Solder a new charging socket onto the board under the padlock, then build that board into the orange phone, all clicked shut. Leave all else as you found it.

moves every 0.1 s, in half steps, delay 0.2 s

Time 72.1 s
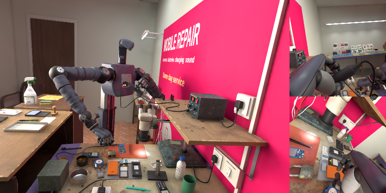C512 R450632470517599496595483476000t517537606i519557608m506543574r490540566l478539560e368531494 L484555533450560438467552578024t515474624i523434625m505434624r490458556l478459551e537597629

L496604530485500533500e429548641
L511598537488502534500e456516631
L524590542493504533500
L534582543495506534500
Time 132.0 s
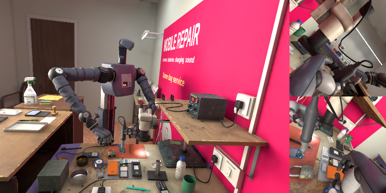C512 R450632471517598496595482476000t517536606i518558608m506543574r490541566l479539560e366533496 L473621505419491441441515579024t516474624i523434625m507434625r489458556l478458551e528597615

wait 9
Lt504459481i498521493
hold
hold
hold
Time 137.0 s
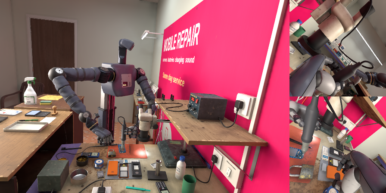C512 R450632471517598496595482476000t517536606i518558608m506543574r490541566l479539560e366533496 L473621505419491441441515579024t516473624i523434625m507434625r489458556l478458551e528598616

hold
hold
hold
hold
hold
hold
hold
hold
hold
hold
hold
hold
hold
hold
hold
hold
hold
hold
hold
hold
hold
hold
hold
hold
hold
Lt506459480i498520493
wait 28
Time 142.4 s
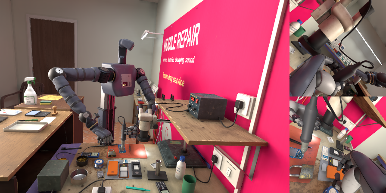C512 R450632471517598496595482476000t517536606i518558608m506543574r490541566l479539560e366533496 L473621505419491441441515579024t516473624i524434625m507434625r489458556l478458551e528598616

hold
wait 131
L501476509e516494510
L506456521
L524458548
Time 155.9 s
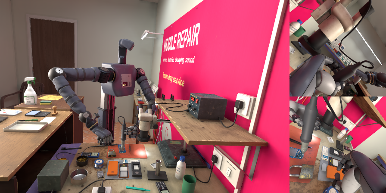C512 R450632471517598496595482476000t517536606i518558608m506543574r490541566l479539560e366533496 L473619506419491441441515579024t516473624i524434625m507434625r489458556l478458551e530597616

L545472574
L557484589
L558490591e557472581
L555492593e556464578
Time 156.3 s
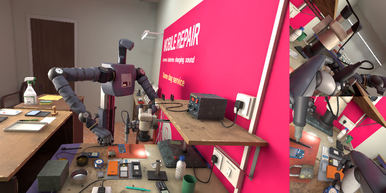C512 R450632471518598496595482476000t517536606i518558608m506543574r490541566l479539560e366533496 L481613520420492441441515579024t516473624i524434625m507434625r489458556l478458551e540595632

L556492591e550460576
L556494591e544456576
L557494593e540452575
L557494593e534448575
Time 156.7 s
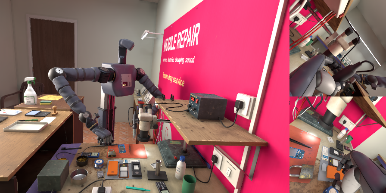C512 R450632471518598496595482476000t517536606i518558608m506543574r490541566l479539560e366533496 L493611540420492441440515579024t516473624i524434625m507434625r489458556l478458551e550587649

L556490591500502500500e528446573
L548480577505502491500e527438570
L539468560508502482500
L532458536509504473500
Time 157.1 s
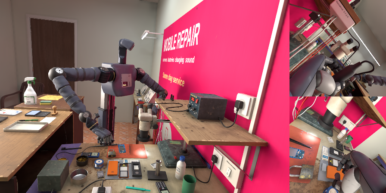C512 R451632471517598496596482476000t517536606i518558608m506543574r490541566l479539560e366533496 L505609559419495441441515579024t516473624i524434625m507434625r489458556l478458551e557575666

L527452520509504467500
L530450510510500465500
L535450508508498465500
L540448507506498464500
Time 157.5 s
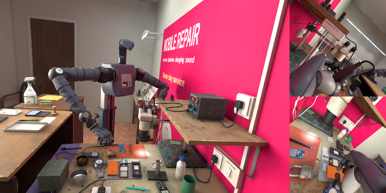C512 R450632471517598496595482476000t517536606i518558608m506543574r490541566l479539560e366533496 L512600565420518442446522581024t516473624i524434625m507434625r489458556l478458551e560562677

L544446508504498463500
L546444507503496465500
L545440505503494465500
L543436504506492464500
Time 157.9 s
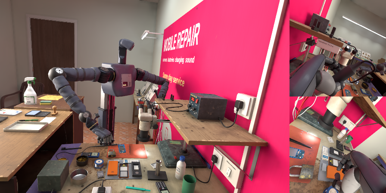C512 R450632471517598496595482476000t517536606i518558608m506543574r490541566l479539560e366533496 L521590566430541442452532581024t516473624i524434625m507434625r489458556l478458551e559551686

L541434503506492464500
L537432502507492467500
L534430499509492467500e492480516
L529430495512492466500e499482504
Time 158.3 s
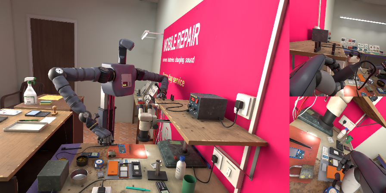C512 R450632471517598496595482476000t517536606i518558608m506543574r490541566l479539560e366533496 L531576567447561441457541580024t516473624i524434625m507434625r489458556l478458551e557543692

L526430492512494466500e508470490
L524430485513496467500t506459480i498519493m498519492e517466476
L520434479515498467500e524466462
L518440470515500467500
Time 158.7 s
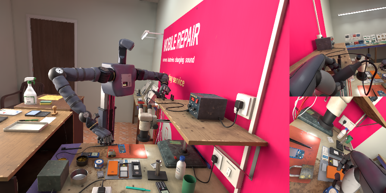C512 R450632471517598496595482476000t517536606i518558608m506543574r490541566l479539560e366533496 L538562565467577445464543583024t517473624i524434625m506434625r489458556l478458551e558538691

L517448463515504467500t504459480m499517493
L515458456517506468500
L515468448517508468500
L518480441515512469500m501516494
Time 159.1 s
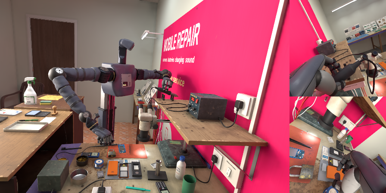C512 R451632471517598496595482476000t517536606i518558608m506543574r490541566l479539560e366533496 L542551558487589457476540589024t518473624i525434625m504434625r489458556l478458551e565530678

L518494441512512472500
L512514458506510481500
L508530477503506491500t502460480m500518492e504500476
L503534492
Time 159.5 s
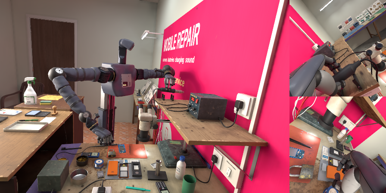C512 R450632471517598496595482476000t517536606i518558608m506543574r490541566l479539560e366533496 L546551547501594466491534594024t518473624i525433625m505434626r489458556l478458551e569525662

L500532500
L499530502
L499528502t502468488i497515496m500514495
Lt500489497i499505499m500505498
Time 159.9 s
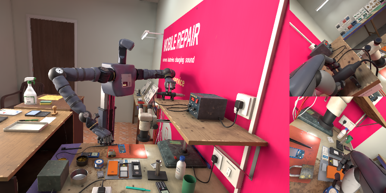C512 R450632471517598496596482476000t517536606i518558608m506543574r490541566l479539560e366533496 L547558546502594466492534594024t517473624i525433625m505434626r489458556l478458551e569528661

L500504500t500501500i500499500m500499500
Lt500502500i500498500m500498500
Lt500502500i500497500m500497500
Lt500503500i500496500m500496500
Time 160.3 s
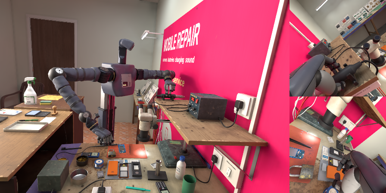C512 R450632471517598496595482476000t517536606i518558608m506543574r490541566l479539560e366533496 L547560546502594466492534594029t517476625i525432626m505432626r489458556l478458551e569529661

Lt499510499i500489499m500489499r500500503l500502504
Lt498509500i499492500m501492500r500501504l500501503
Lt498505500i499496500m501495499r500502507l501502506
Lr500501504
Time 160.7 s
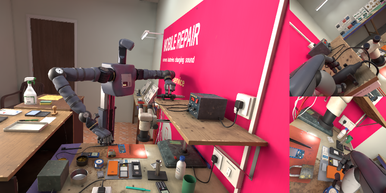C512 R450632471517598496595482476000t517536606i518558608m506543574r490541566l479539560e366533496 L547560546502594466492534594046t516484624i525422625m505423626r490458559l478460554e569529661

Li499501500r500499504l500500503
Lt500499500r500500502l500500502
Lr500500502
hold
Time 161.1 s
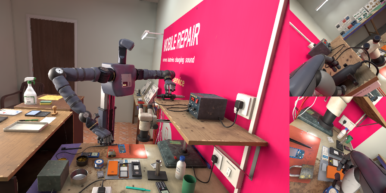C512 R450632471517598496595482476000t517536606i518558608m506543574r490541566l479539560e366533496 L547560546502594466492534594047t515484624i524423626m506422625r490459564l478461558e569529661

Lm500501500r500501501l501500501
Lr500501501
Rt500497505i499505506
Rt500484514i497519515 Lr500500501
Rt501465518i496537516
Rt500459512i498538509
Rt498471504i500529501
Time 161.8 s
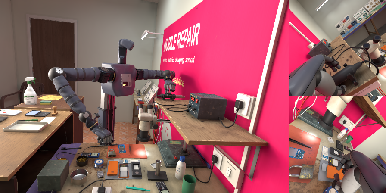C512 R450632471517598496595482476014t518527616i516570620m506544574r490541566l479539560e366533496 L547560546502594466492534594046t515484624i524423626m506423625r490460566l479461559e569529661

Rt497483498
hold
hold
R506482506505506497500t500505501i500496501 L500486506
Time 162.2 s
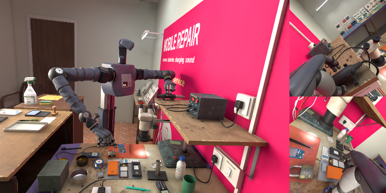C512 R450632471517598496595482476069t516490624i515605624m506544574r490541566l479539560e366533496 L547560546502594466492534594046t515484624i524423626m506423625r490460566l479461559e569529661

R514462513510514495500t500511501i500488501 L498470512501500498500
R523442520513520494500t500514501i500488501 L499458516
R529430520518526491500t500512500i500491500 L498452518
R532428517520528490500t500511500i500490500 L497444520
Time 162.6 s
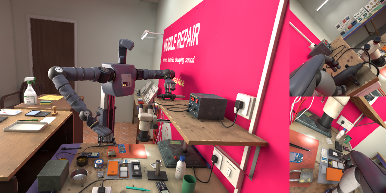C512 R453627473520598500593481469058t515496625i515596626m506544574r490541566l479539560e364530498 L547556547503594466492534594046t515484624i524423626m506423625r490460566l479461559e569527663

R535430510522528491500t500512500i500489500 L499444521
R537432502523528493500t500513500i500490500 L499454516
R540434499523526493500t500511500i500490500 L499470510
R545438492526526492500t500499500i500499500 L501486504
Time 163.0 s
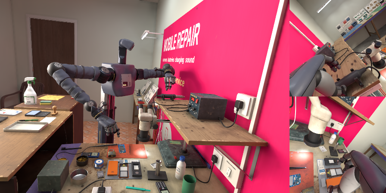C512 R460611476527596510583482447037t515511625i515583626m506544574r490541566l479539560e363524499 L546544551503594466492534594046t515484624i524423626m506423625r490460566l479461559e567522666

R549440487526526492500t500505499i500492499m500500499r500500499l500500499
R553442482525524494500t500501500i500495500m500500501r500499500l500499500 L500498500
R556442479527524494500t500504500i500495500 Le498492499
R560442478527524494500t500501500i500498500m500500501
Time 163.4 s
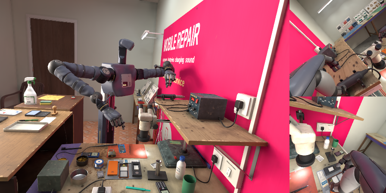C512 R471597475535591521570490429027t515517624i515575625m506544573r490541566l478539559e366524497 L546542552503594466492534594046t515484624i524423626m506423625r490460566l479461559e567521667

R565444478527526494500t500513498i501487497m500500498r500501498l501501499
R567446476527526496500t500502500i500499500m501500500r500501500l501501500 L500502500
R570446475525526496500t500506499i500495499m500500499r500500499l500500499
R572446476525524496500t500495501i499506501m500500501r500500501l500500501
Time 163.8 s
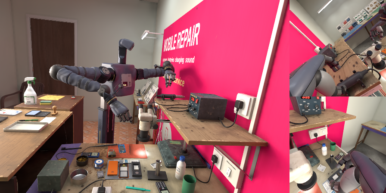C512 R484585470544584533555504417015t515525624i516567624m506543573r490540565l479539559e373533491 L546541552503594466493534594046t515484624i524423626m506423625r490460566l479461559e567521667

R573448478525524494500
R572450480525526494500
R572452482525526494500e582530471
R570454486525526494500i500501500
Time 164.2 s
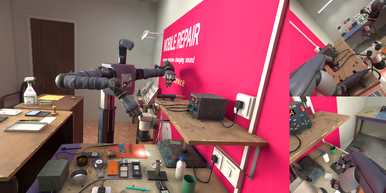C512 R500573466553575539540519410020t515522624i515571625m506543574r490540566l479539560e388544483 L546542552503594466492534594046t515484624i524423626m506423625r490460566l479461559e567521667

R568458487525526494500
R563462490525526494500
R559464493525526494500
R554466495524526491500
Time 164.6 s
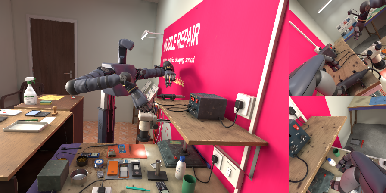C512 R516563462564564542523536410022t515521624i515572625m506543574r490540566l479539560e405548479 L546542552503594466492534594046t515484624i524423626m506423625r490460566l479461559e567521667

R550470496524526491500
R545476498526524492500
R540480501527524490500
R534484501527524490500
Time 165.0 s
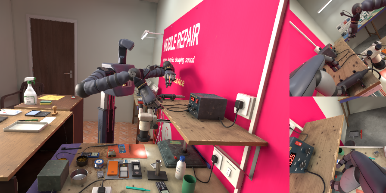C512 R528555461575552540509552415022t515521624i515572625m506543574r490540566l479539560e417549478 L546542552503594466492534594046t515484624i524423626m506423625r490460566l479461559e567521667

R527490501527522490500
R524496504529522491500
R523502506530522493500
R528506505529520495500e525504502
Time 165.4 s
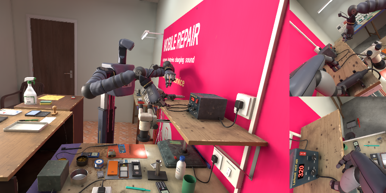C512 R535552461585539535499568427022t515521624i515572625m506543574r490540566l479539560e423551478 L546542552503594466492534594046t515484624i524423626m506423625r490460566l479461559e567521667

R532510505531518496500e527502503
R532512505531518496500
R532512506531518496500
R532512506532518498500
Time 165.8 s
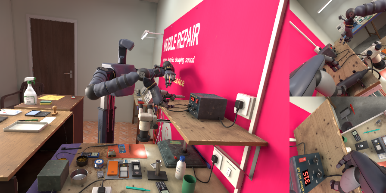C512 R542553462591528530492584446022t515521624i515572625m506543574r490540566l479539560e429552479 L546542552503594466492534594046t515484624i524423626m506423625r490460566l479461559e567521667

R532512506532518498500
R532510505531516496500
R530510504528516497500
R522508503522514499500
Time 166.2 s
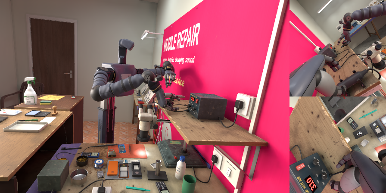C512 R549556463595519523488594469022t515521624i515572625m506543574r490540566l479539560e436554480 L546542552503594466492534594046t515484624i524423626m506423625r490460566l479461559e567521667

R513504504515508499500
R506502502507504498500
hold
R500498500500500500500
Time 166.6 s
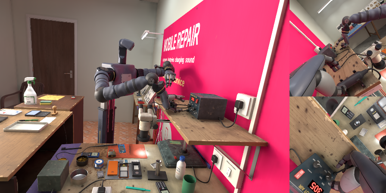C512 R554557464597515517488598484022t515521624i515572625m506543574r490540566l479539560e440555482 L546542552503594466492534594046t515484624i524423626m506423625r490460566l479461559e567521667

hold
R502500501
R513500504500498500500
R528498505
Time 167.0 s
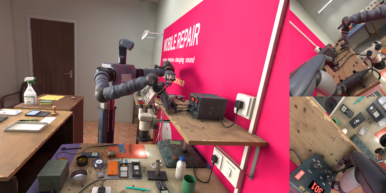C512 R554557464597515517488598484022t515521624i515572625m506543574r490540566l479539560e440555482 L546542552503594466492534594046t515484624i524423626m506423625r490460566l479461559e567521667

R532498505500498500500
R530500504
R526498505
R520498503
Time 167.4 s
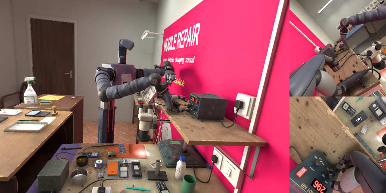C512 R559557465597515519488598484022t515521624i515572625m506543574r490540566l479539560e446554483 L546542552503594466492534594046t515484624i524423626m506423625r490460566l479461559e567521667

R510500501
R504500501
hold
Rt500504500i500496500
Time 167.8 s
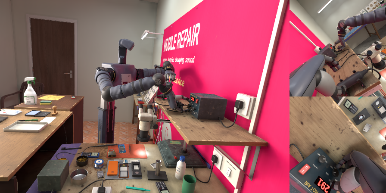C512 R563556465597515519488598484021t515521624i515572625m506543574r490540566l479539560e449554484 L546542552503594466493534594046t515484624i524423626m506423625r490460566l479461559e567521667

Rt500505500
Rt500505500i500496500
Rt500505500i500496500
Rt500504500i500496500
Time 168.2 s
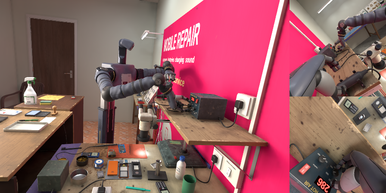C512 R563556465597515518488598484016t515525624i515569625m506543574r490540566l479539560e449554484 L546542552503594466493534594046t515484624i524423626m506423625r490460566l479461559e567521667

Rt500504500i500495500
Rt500504500i500498500
Rt500504500i500501500
Rt500500499i500499500
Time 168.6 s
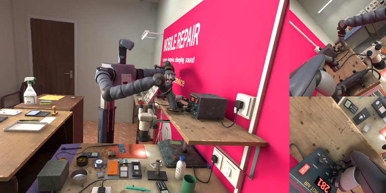C512 R563557465597515519488598484010t515529624i515566626m506543574r490540566l479539560e449554484 L546542552503594466492534594046t515484624i524423626m506423625r490460566l479461559e567521667

Rt500503499i500493499r500500499l500500499
Rt500507498i501488497m500500497r500500497l500500497
Rt501511497i502487496l501500497
Rm500500497r500500497
Rt501511497m500500497r500500497l501501498
Ri501488497m500500497l500500498
Rm500500497r500500497l500500498
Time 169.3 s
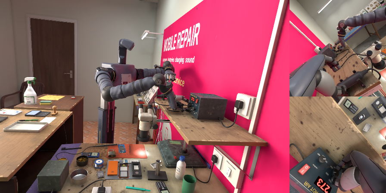C512 R563557465597515519488598484008t515531624i516564625m506543571r490540563l479539557e449554484 L546542552503594466492534594046t515484624i524423626m506423625r490460566l479461559e567521667

Rm500500497r500500497l500500498
hold
Rm500500497r500501497l500501498
hold
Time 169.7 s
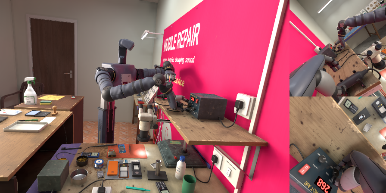C512 R563557465597515518488598484008t515531624i515564626m506544566r490540559l479540553e449554484 L546542552503594466492534594046t515484624i524423626m506423625r490460566l479461559e567521667

R497498501m500500497l500501498
Rm500501498r499501499
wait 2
R498498499494496500500r500501499l500501499
R499496497485490499500
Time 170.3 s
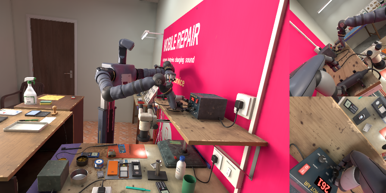C512 R563557465597515518488598484008t515531624i515564626m506544563r490542557l478541552e449554484 L546542552503594466492534594046t515484624i524423626m506423625r490460566l479461559e567521667

R497496497478486501500
R497496497472482501500
R497496495468480500500
R497496497468482502500
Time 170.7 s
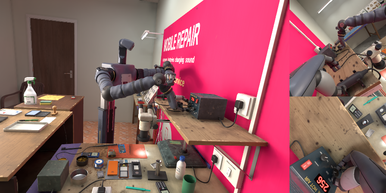C512 R563557465595519526490594468008t515531624i515565626m506544563r490542556l478542551e449553484 L546542552503594466492534594046t515484624i524423626m506423625r490460566l479461559e567521667

R499496497468484502500
R499496497468484502500
R499496497467484504500
R499494497467484504500
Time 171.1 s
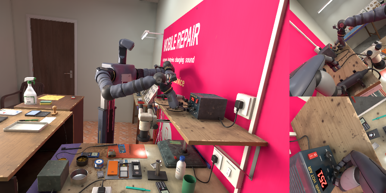C512 R563557465590528533494584445008t515531624i515565626m506544563r490542556l478542551e448551483 L546542552503594466492534594046t515484624i524423626m506423625r490460566l479461559e567521667

R499494497465486503500e496486494
R498494499465488503500
R498494499465488503500
R498494499465488503500
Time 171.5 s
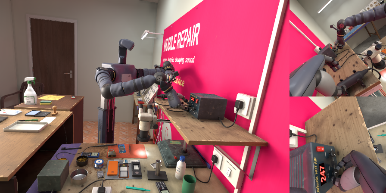C512 R563556465586539533499567426008t515531624i515565626m506544563r490542556l478542551e448549482 L546542552503594466492534594046t515484624i524423626m506423625r490460566l479461559e567521667

R497496501465490503500
R499496502463492502500
R499496502464492500500
R497496501464492500500
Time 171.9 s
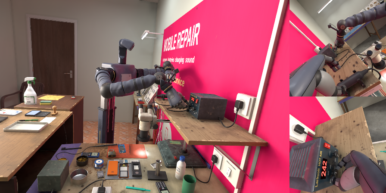C512 R563556465582550528504544410009t515531624i515564626m506544563r490542556l478542551e447548482 L546542552503594466492534594046t515484624i524423626m506423625r490460566l479461559e567521667

R497496503464494500500
R499496504465494499500
R499496504465494499500e489498496
R497496503463494498500
